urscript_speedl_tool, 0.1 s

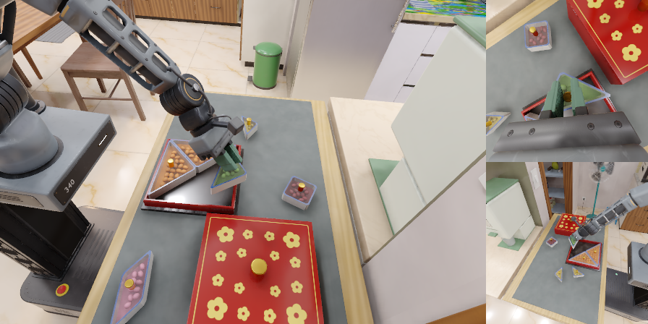R -5 466 410, 57 78 -28, -44 0 -90, 16. Camera 599, 4 75 66, 100 -5 0

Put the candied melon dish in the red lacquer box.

speedl(in_tool([-0.010, 0.049, -0.009, -0.41, -0.01, 0.53]), a=5)
rq_move(255)
